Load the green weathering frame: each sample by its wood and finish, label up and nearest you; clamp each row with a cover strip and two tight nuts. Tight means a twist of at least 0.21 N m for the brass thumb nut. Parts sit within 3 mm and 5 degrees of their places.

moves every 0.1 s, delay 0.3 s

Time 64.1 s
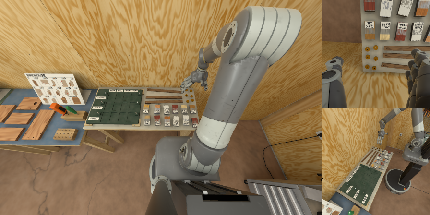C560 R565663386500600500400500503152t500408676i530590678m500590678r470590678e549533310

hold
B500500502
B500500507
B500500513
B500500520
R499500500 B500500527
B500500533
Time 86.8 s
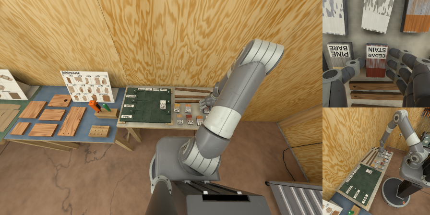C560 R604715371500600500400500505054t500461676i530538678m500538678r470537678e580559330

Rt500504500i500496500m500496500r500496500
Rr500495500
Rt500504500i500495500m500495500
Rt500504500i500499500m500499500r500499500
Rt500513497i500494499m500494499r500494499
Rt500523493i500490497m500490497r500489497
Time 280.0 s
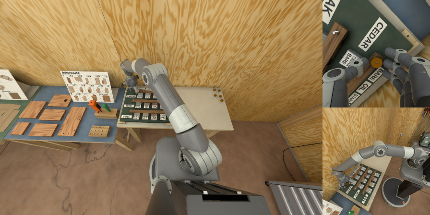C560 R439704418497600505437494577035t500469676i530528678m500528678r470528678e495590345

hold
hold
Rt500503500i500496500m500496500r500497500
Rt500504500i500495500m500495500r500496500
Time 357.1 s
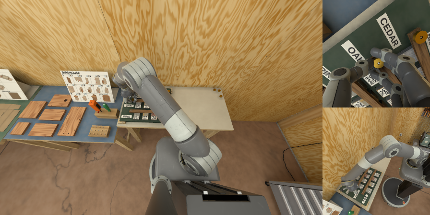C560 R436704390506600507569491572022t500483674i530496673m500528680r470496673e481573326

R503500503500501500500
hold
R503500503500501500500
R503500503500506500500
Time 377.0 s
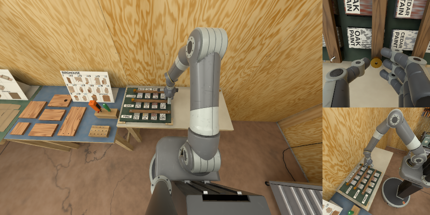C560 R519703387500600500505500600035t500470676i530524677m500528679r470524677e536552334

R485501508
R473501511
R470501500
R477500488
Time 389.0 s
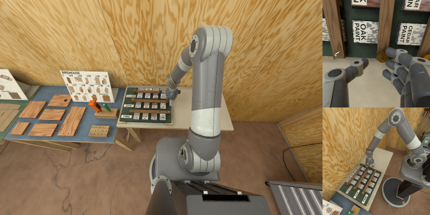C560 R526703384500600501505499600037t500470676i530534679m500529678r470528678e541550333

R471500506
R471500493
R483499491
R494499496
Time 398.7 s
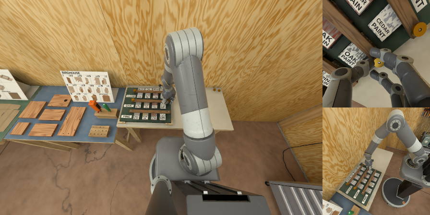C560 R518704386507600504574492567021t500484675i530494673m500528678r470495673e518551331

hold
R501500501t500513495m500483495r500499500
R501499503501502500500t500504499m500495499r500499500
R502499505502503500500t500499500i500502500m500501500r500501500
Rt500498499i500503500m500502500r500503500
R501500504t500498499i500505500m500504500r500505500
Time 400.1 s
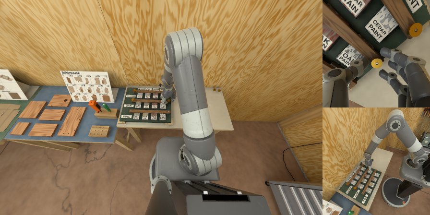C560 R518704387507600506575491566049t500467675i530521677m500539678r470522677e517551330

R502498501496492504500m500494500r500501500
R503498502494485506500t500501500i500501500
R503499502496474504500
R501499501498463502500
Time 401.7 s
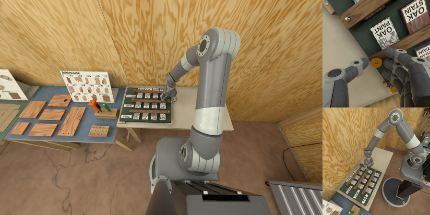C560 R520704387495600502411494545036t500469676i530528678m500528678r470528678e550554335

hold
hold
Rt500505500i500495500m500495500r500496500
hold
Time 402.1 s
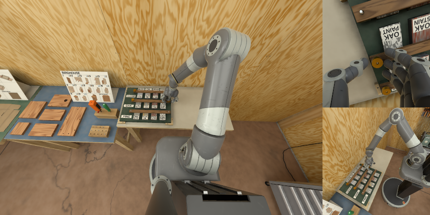C560 R520704387492600503407491536036t500469676i530528678m500528678r470528678e554554335

Rt500505500m500495500r500496500
Rt500505500i500495500m500499500r500496500
Rt500505500i500495500r500496500
Rt500505500i500495500r500496500
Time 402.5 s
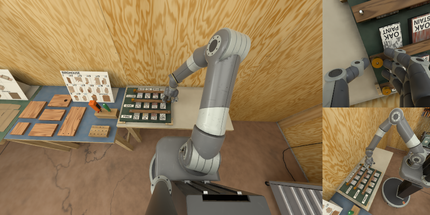C560 R520704387492600503407491537028t500474676i530524678m500525678r470524678e554554335

Rt500505500i500495500r500496500
Rt500500499i500495500r500496500
Ri500495500r500496500
Ri500495500r500496500
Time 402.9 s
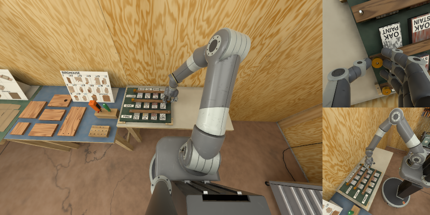C560 R520704387492600503407491537025t500478676i530519678m500526679r470520678e554554335

Ri500495500r500496500
Rt500499500i500495500r500496500
Ri500495500r500496500
Ri500496500r500496500
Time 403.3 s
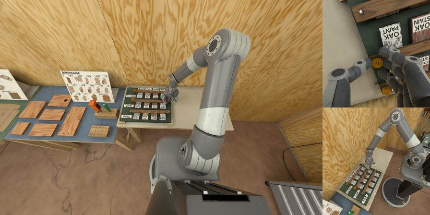C560 R520704387492600503407491537026t500477675i530512678m500526679r470515678e554554335

Rt500499501i500497500r500496500
Rr500495500
Rm500498499r500501500
Rt500510497i500495498m500493498r500497498
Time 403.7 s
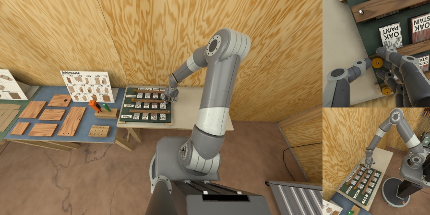C560 R520704387492600503407491537026t500477675i530508678m500526679r470511678e554554335

Rt500520492i500490495m500488496r500493496
Rt500524489i500488494m500485495r500489495
R500500500500502500500t500521490
R499499500500507500500t500520491i500494498m500482495r500494498
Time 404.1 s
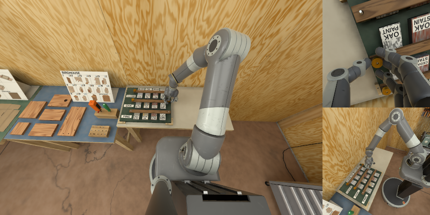C560 R520704387492600503407491537023t500478675i530505677m500525678r470508677e554554335

R498499500500513500500m500481494
R497499500500518500500m500480494
R497499501501521500500r500498500
R497499501501522500500t500518492m500479494
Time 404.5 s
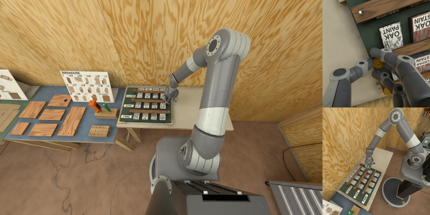C560 R520704387492600503411491544020t500483674i530494672m500526678r470498673e552554335

R498499501500522500500
R498499501500521500500i500499500
R497499502500520500500m500478493
R497500502500520500500
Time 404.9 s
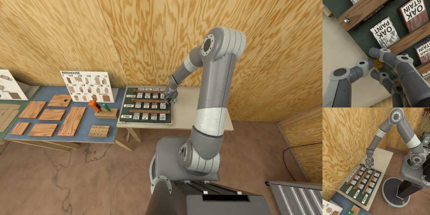C560 R520704386493600506428491569020t500483674i530493672m500526679r470496673e546552334

R497500502500519500500
R497499502501518500500
R497499502501518499500
R498499502500517499500
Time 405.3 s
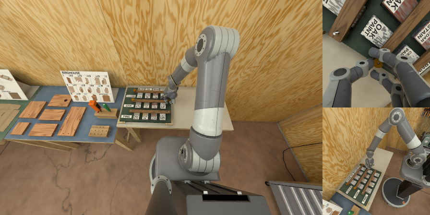C560 R520704386495600507452492587020t500483674i530492672m500526679r470496673e541550333

R498500503500515500500
R498500503501509500500
hold
R499499503500501500500
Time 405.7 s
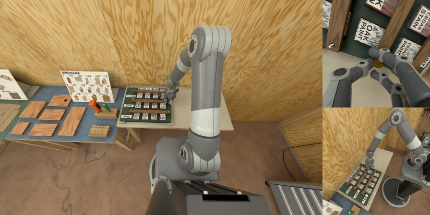C560 R520704386498600508475492596020t500483674i530492672m500526679r470496673e535550333

hold
hold
R498499503501507500500
R498500503501513500500
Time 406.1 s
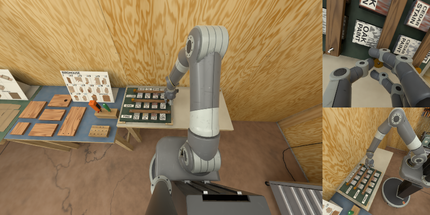C560 R519704386499600508480492598020t500483674i530492672m500527679r470496673e534550332

R498499503500515500500t500517493m500477492
R498499503500516500500
R498500503500517500500
R499500503501516500500
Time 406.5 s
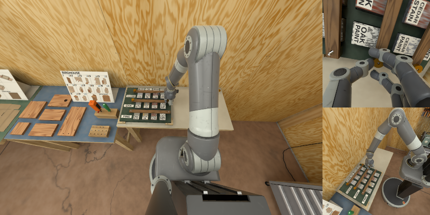C560 R519704386500600509491491599020t500483674i530492672m500527679r470496673e532550332

R499500503501511500500
hold
hold
R499500503500507500500
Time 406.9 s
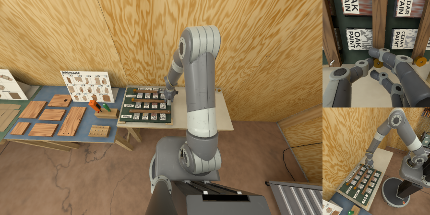C560 R519704386501600509512491599021t500483674i530492672m500527679r470496673e528550331

R499500503500513500500
R499500503501516500500
R498500503501517500500
R497499504501517500500m500477491
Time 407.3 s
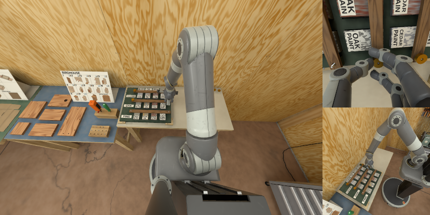C560 R519704386502600508522492597021t500483674i530492672m500527679r470496673e526550331

R497499505501515500500
R497500505501510501500
hold
Rt500517493
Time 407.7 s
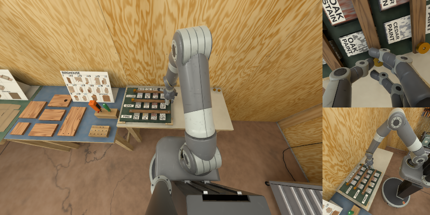C560 R519704385504600507543491590019t500483674i530492672m500526679r470496673e521550331

hold
R497499505501501500500
R496499506500506500500
R495500506500512500500
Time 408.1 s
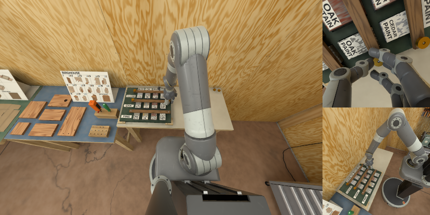C560 R519704385504600507548492588019t500483674i530492672m500525678r470496673e521550331

R495500507501515500500
R496499507501516500500
R497499506501516500500
R498500505501515500500
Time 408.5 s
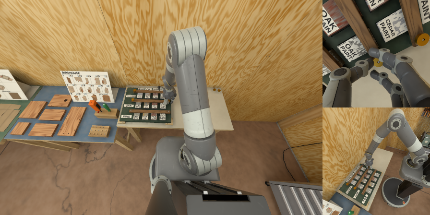C560 R518704386506600506562492578020t500482675i530492672m500525678r470496673e518551330

R498499505501509500500e497501500
Re501500501
hold
hold
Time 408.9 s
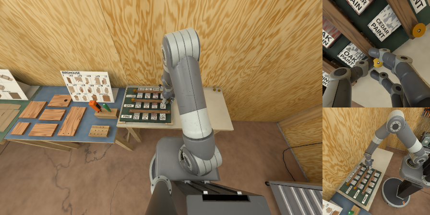C560 R518704386507600504574492567021t500482675i530492672m500526678r470496673e515552330

R500500501500500500500
Rt500519492i500499500m500476491r500499500
hold
hold
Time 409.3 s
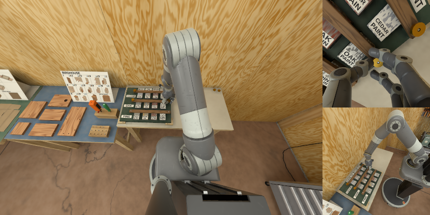C560 R518704386507600504573493568020t500482675i530492672m500526678r470496673e516552330

R500500500500500500500
hold
hold
hold
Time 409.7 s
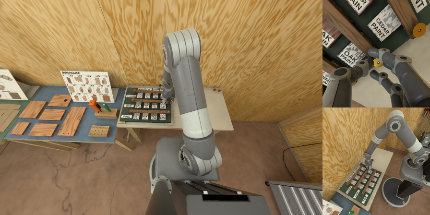C560 R518704386507600504572493569020t500483675i530491672m500526678r470495673e516552330

Rt500517493m500480493r500499500
R500500502501502500500t500508497m500488497
R499499505502504500500t500499500m500499500r500501500
R499499506502504501500t500498500i500502500m500501500r500502500
R498500505502502501500t500498499i500504500m500503499r500504500
Rt500498499i500505500m500504499r500505500
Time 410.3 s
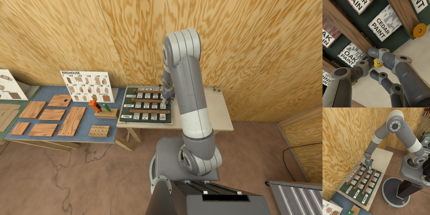C560 R518704386507600504574492567022t500481675i530491672m500527679r470495673e516552331

Rt500493499i500517503m500509500r500517503
Rt500483499i500528504m500515500r500530504
Rt500472499i500534505m500521500r500536505
Rt500470500i500535504m500525500r500536503
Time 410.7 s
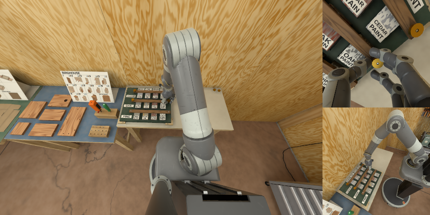C560 R518704387506600505575492566032t500476675i530497672m500531678r470501673e516552330

Rt500472501i500534503m500527500r500527503
Rt500474501i500538501m500524500r500531501
Rt500474500i500533499m500528499r500530499
Rt500472500i500529499m500523500r500528499
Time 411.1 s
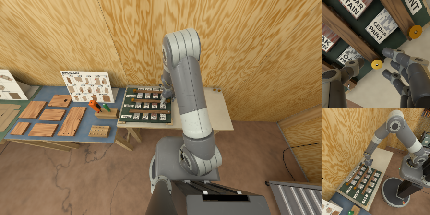C560 R518704387506600506575491566088t500446676i530538678m500558679r470542679e516552330

Rt500478501i500526500r500526500
Rt500487501m500507500
Rt500495500r500509500
Rt500495498i500506499r500506499
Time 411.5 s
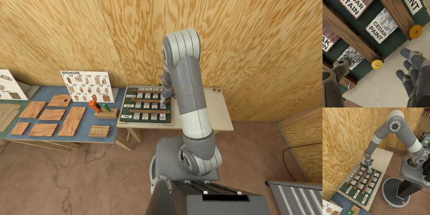C560 R518704387506600506575491566144t500419677i530573678m500586678r470573679e516552330

Rt500496498
hold
R500499500
R501496500t500499500
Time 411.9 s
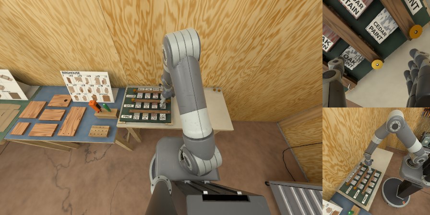C560 R518704387506600506575491566152t500409676i530589678m500590678r470589678e516552330

R501492500
R506489501500499500500
R515486503499496500500
R528487506499494500500
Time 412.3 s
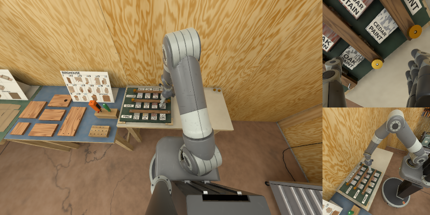C560 R518703387506600506575491566152t500407676i530590678m500590678r470591678e516550329

R539491508499493500500
R546495509499492500500
R550498511499492500500
R551500511499492500500
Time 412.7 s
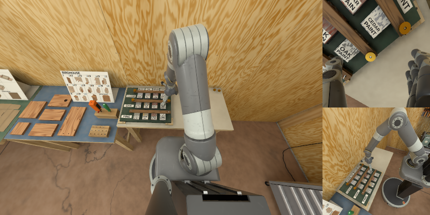C560 R527697389506600506570492571152t500407676i530590678m500590678r470591678e524548329

R551500511499492501500
R550500510499492501500
R551500510499491500500
R550500511499491500500
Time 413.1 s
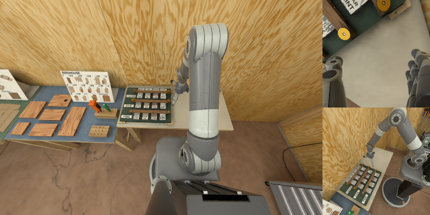C560 R551697394505600504559494580152t500407676i530590678m500590678r470591678e540549331

R551500511499492500500
R550500511499492500500
R550499511500492500500
R550500510500492501500
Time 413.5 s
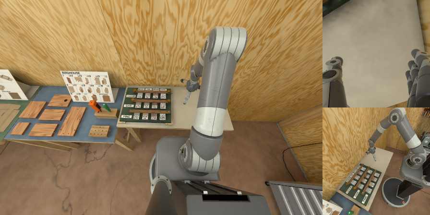C560 R571697398504600503549495587152t500407676i530590678m500590678r470591678e554553334

R551500510499492501500
R551500511499492500500
R550500511500492500500
R549500510500492500500
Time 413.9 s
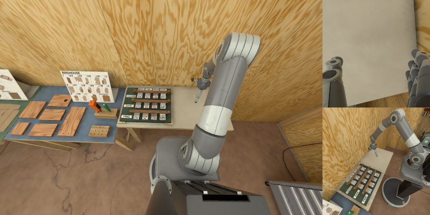C560 R593697402502600502538497593152t500407676i530590678m500590678r470591678e568559335

R550501510500492500500
R549504511500492500500
R547509510500492500500
R536516508500492500500
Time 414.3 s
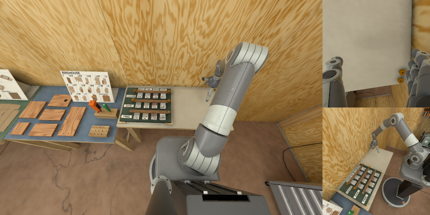C560 R616696407502600501525498597152t500407676i530590678m500590678r470591678e581568336

R522522504500492500500
R509521502500492500500
R502515501500494500500
R501507501500496500500
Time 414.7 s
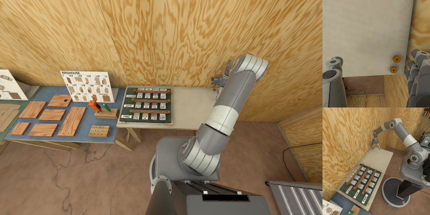C560 R634703410500600500511500599152t500407676i530590678m500590678r470591678e590582338

R500503500
hold
hold
hold
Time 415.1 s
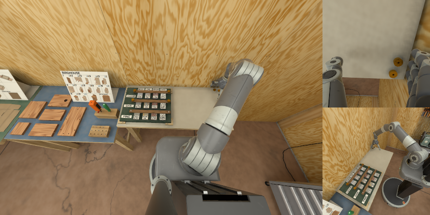C560 R635708410500600500504500600152t500407676i530590678m500590678r470591678e592586339

hold
R500505499
R500510499
R500513499
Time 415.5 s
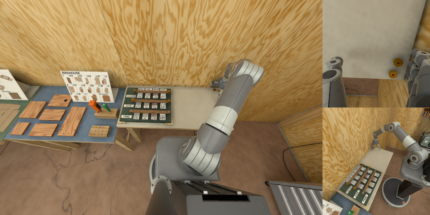C560 R635708410500600500505500600152t500407676i530590678m500590678r470591678e592586339

R500513499
R500511497
R500508493
R499505489
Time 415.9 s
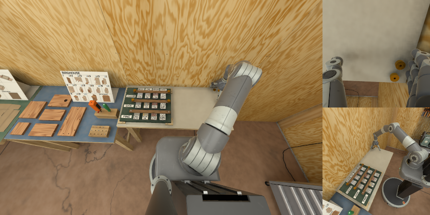C560 R635713410500600500505500600152t500407676i530590678m500590678r470591678e592589340

R499501487
R499499486
R499500486
R500500486
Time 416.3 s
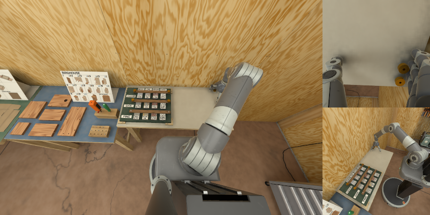C560 R635715405500600500505500600152t500407676i530590678m500590678r470591678e593587338

R500500486
R500500488
R499499491
R499500493
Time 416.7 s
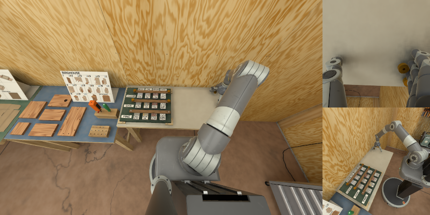C560 R635715400500600500505500600152t500407676i530590678m500590678r470591678e594582335

R500500495
hold
hold
R500500503
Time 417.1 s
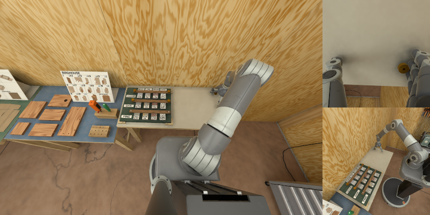C560 R634715396500600500505500600152t500407676i530590678m500590678r470591678e594580334

R500499506
R500495505
R500491504
R500488502
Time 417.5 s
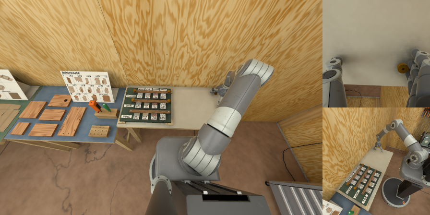C560 R634715397500600500505500600152t500407676i530590678m500590678r470591678e594581335

R500487501
R500492500
hold
R500500500
